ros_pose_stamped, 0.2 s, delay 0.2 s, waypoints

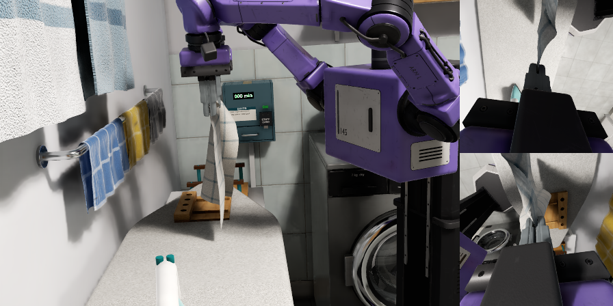R 482 -43 444, 0 0 -100, 94 -35 0, 6. L 539 105 454, -5 -13 -99, -92 39 0, 2. Base. Camera 852 1120 612, -32 -92 -23, -94 34 -7
right_pose: {position: {x: 0.4823, y: -0.0434, z: 0.4440}, orientation: {x: -0.822, y: -0.570, z: -0.001, w: 0.001}}
right_gripper: {position: 0.0064}
left_pose: {position: {x: 0.5393, y: 0.1045, z: 0.4541}, orientation: {x: 0.552, y: -0.831, z: 0.039, w: 0.058}}
left_gripper: {position: 0.0018}
base: {forward: 0.0000, left: 0.0000, turn_left: 0.000}

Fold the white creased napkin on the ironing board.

right_pose: {position: {x: 0.4813, y: -0.0434, z: 0.4439}, orientation: {x: -0.819, y: -0.573, z: -0.001, w: 0.001}}
right_gripper: {position: 0.0404}
left_pose: {position: {x: 0.5393, y: 0.1045, z: 0.4541}, orientation: {x: 0.551, y: -0.831, z: 0.040, w: 0.063}}
left_gripper: {position: 0.0000}
base: {forward: 0.0000, left: 0.0000, turn_left: 0.001}
